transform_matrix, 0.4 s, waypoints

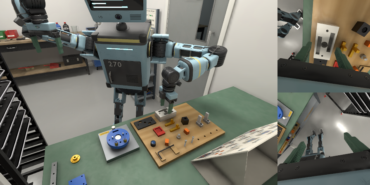R 409 -257 410, 0 0 -100, 0 -100 0, 110. L 321 321 83, 0 -1 -100, 82 57 -1, 67. Base. Camera 1008 296 603, -83 -16 -53, -19 98 0
right matrix: 1.000 0.000 0.003 0.409 0.000 -1.000 0.002 -0.257 0.003 -0.002 -1.000 0.410; gripper: 0.110
left matrix: -0.571 0.821 0.001 0.321 0.821 0.571 -0.012 0.321 -0.011 -0.006 -1.000 0.083; gripper: 0.067
base: 0.000 0.000 0.000

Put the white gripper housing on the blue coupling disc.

right matrix: 1.000 0.000 0.003 0.410 0.000 -1.000 0.001 -0.257 0.003 -0.001 -1.000 0.410
left matrix: -0.615 0.788 -0.002 0.323 0.788 0.615 -0.003 0.323 -0.001 -0.003 -1.000 0.052
